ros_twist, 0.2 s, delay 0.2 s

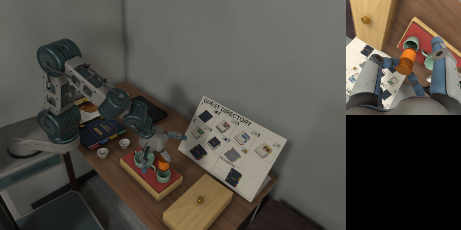R 439 -417 961, 45 -7 -89, 16 99 0, 37, tips 0 -28 156, 98 0 156, 0 28 157, -103 0 153. Base. Camera -27 -922 1651, 57 58 -59, 75 -66 7

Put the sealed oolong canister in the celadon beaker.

twist: {linear: {x: -0.001, y: -0.005, z: -0.007}, angular: {x: 0.00, y: 0.01, z: 0.03}}
gripper: {position: 0.022}
thumb: {thumb_x: 0.000, thumb_y: 0.000, thumb_z: 0.000}
index: {index_x: 0.000, index_y: 0.000, index_z: 0.000}
middle: {middle_x: 0.000, middle_y: 0.000, middle_z: 0.000}
ring: {ring_x: 0.000, ring_y: 0.000, ring_z: 0.000}
cmd_vel: {linear: {x: 0.000, y: 0.000}, angular: {z: 0.00}}
